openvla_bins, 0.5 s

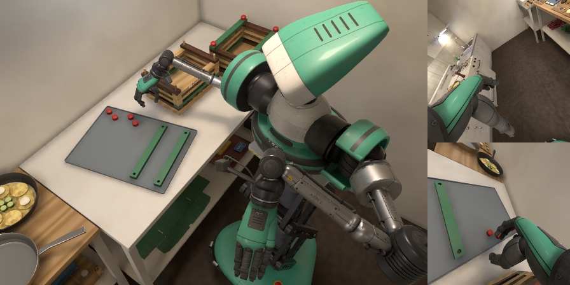R -278 -177 1592, 3 62 79, -96 25 -16, 41, tips 15 19 125, 24 75 126, 6 74 126, -10 41 65, -22 39 60. L 76 238 828, 4 64 77, 33 -73 59, 96, tips 15 12 123, 21 -106 124, 4 -106 125, -13 -107 122, -28 -104 102. Base. Camera 1244, -3 -63 -77

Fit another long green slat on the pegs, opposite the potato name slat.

168 219 95 129 174 182 108 128 128 128 128 128 128 128 128 128 128 127 129 128 128 128 128 128 128 128 128 128 255 128 128 128 128 128 128 128 128 128 128 128 128 128 128 128 128 128 128
